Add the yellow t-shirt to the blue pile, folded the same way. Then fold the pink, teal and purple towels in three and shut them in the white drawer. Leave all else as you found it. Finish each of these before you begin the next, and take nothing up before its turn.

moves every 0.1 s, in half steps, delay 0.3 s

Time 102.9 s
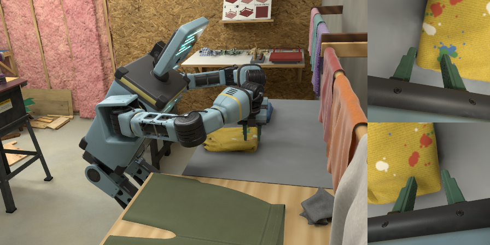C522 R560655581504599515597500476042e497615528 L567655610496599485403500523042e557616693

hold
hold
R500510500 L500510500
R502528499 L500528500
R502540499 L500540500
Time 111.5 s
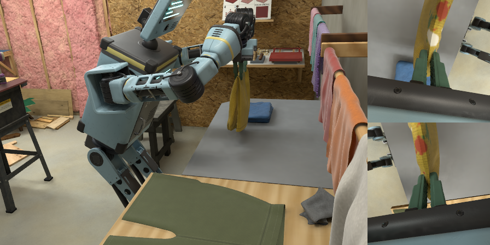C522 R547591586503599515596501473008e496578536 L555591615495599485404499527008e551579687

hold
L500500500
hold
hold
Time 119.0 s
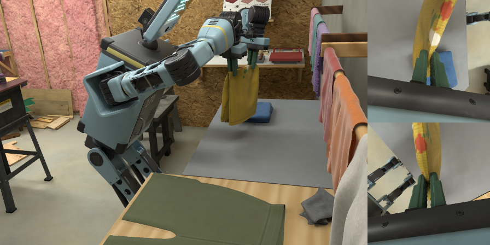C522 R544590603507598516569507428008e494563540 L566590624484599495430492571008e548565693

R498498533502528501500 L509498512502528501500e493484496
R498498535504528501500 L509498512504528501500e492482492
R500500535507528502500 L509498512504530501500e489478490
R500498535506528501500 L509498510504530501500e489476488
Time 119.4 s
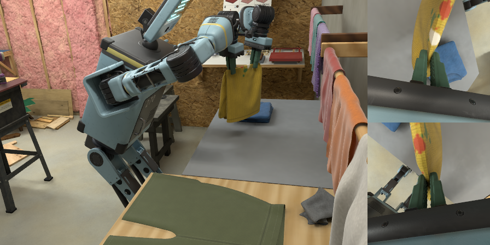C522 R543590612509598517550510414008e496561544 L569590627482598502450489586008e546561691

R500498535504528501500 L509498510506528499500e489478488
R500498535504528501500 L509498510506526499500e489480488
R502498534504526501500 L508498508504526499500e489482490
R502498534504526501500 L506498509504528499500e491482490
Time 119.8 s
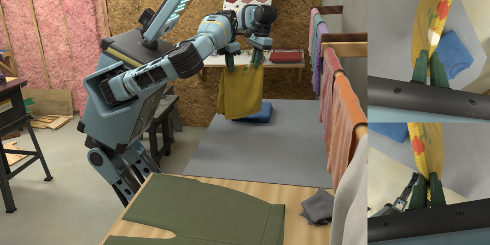C522 R543590619511598518530514406008e497559548 L571590629482598509470485594008e544556689

R502498534506526501500 L506498509506526499500e489482490
R502500533506524501500e509500520 L506500509506526501500e493490487
R503498530504524501500e510502522 L506498507504524501500e496494491
R503500530504524501500 L505498505504524499500e494492493
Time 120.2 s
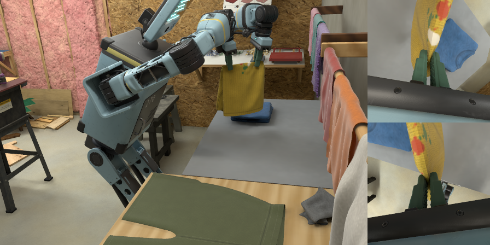C522 R544589626514597519513517402008e498557553 L572589631485598515487483598008e542552687

R503498530504522501500 L505498505504522499500e490486494
R503498530504520501500 L503498505504522499500
R505498528504520499500 L503496505504520499500
R504500524502518500500 L503500503504518501500
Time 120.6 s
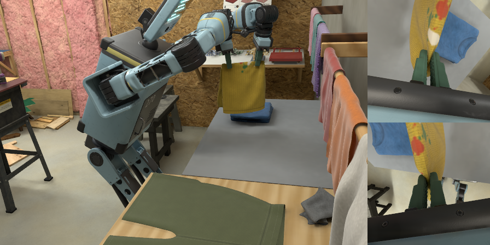C522 R544589633516597520493521402008e500557558 L573589632488597522507479597008e540550685

R503498522502516501500 L502500501502516501500
R503500520504516501500 L502500501502516500500
R502500518504514499500 L500498502502514500500
L500498502
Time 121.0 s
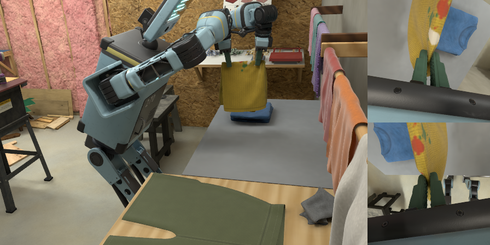C522 R545589638519596519482523404008e500555563 L574589633491596526519476595008e540550684

R501500504500502500500
hold
hold
hold
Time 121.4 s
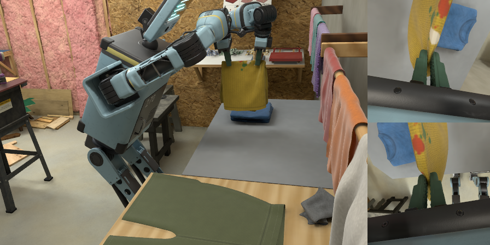C522 R546589641520596519474524407008e501555565 L574588634493596527526476594008e540550684

hold
B500503500
B500507500
B500511500
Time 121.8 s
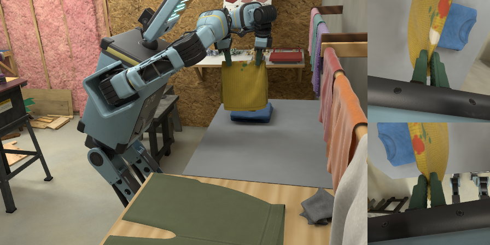C522 R546589641520596519474524407008e501555565 L574589634493596527526476594008e540550684

B500515500
B500519500
B500522501
B500525501
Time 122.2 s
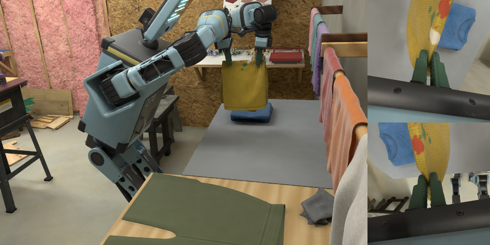C522 R547589644520596520474524407008e502555569 L575589637493596527526476594008e542550688

B500528500
B500531500
B500533501
B500535501
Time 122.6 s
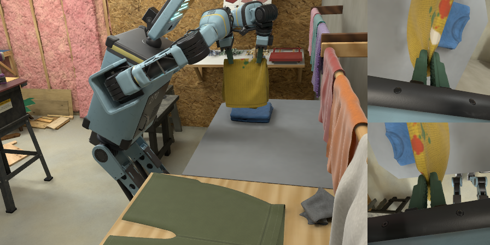C522 R550589654520596520474524407008e506555579 L579589646493596527525476594008e545550699

B500537500
B500538500
B500538501
B500538501
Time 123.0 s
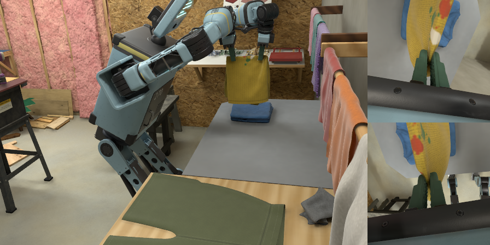C522 R555589668520596520474524406008e511555593 L584589660493596527525476594008e550550713

B500538501
B500537501
B500536500
B500535500
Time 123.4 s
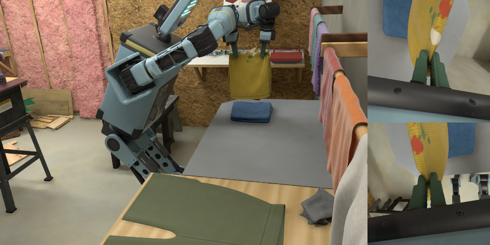C522 R561589684520596520474524406008e517555609 L589589676493596527525476594008e555550729

B500533500
B500531501
B500528501
B500525501
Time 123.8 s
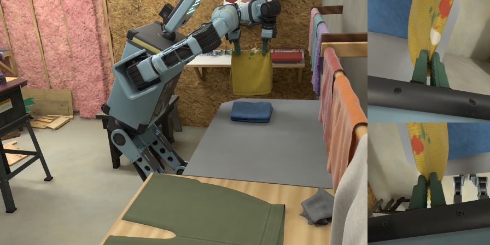C522 R566589701520596520475524406008e522555624 L595589693493596527525476594008e560550744

B500522500
B500518500
B500514500
B500510500
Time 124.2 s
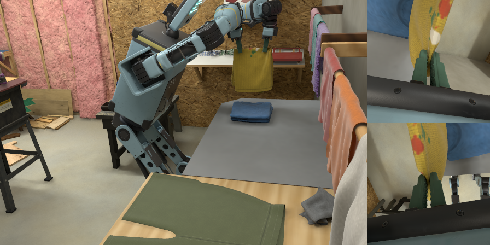C522 R570589711520596520475524406008e525555635 L598589703493596527525476594008e564550754

B500507500
hold
hold
hold
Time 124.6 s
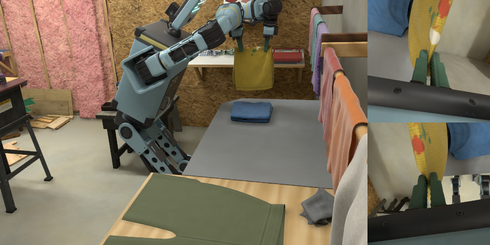C522 R571589716520596520475524406008e527555639 L600589708493596527525476594008e566550759

hold
hold
hold
hold
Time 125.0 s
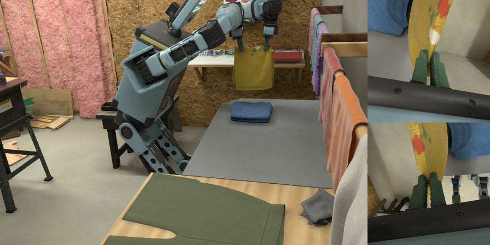C522 R571589716520596520475524406008e527555639 L600589708493596527525476594008e566550759

hold
hold
hold
hold
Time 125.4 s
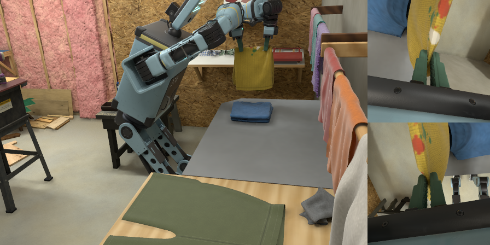C522 R572589716520596520475524406008e527555639 L600589709493596527525476594008e566550759

hold
hold
hold
hold
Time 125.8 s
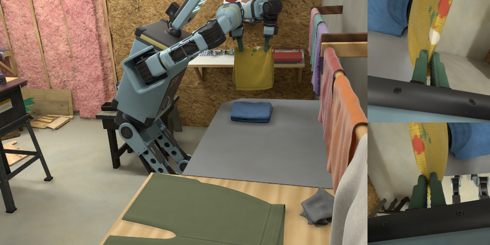C522 R572589716520596520475524406008e527555639 L600589709493596527525476594008e566550759

hold
hold
hold
hold
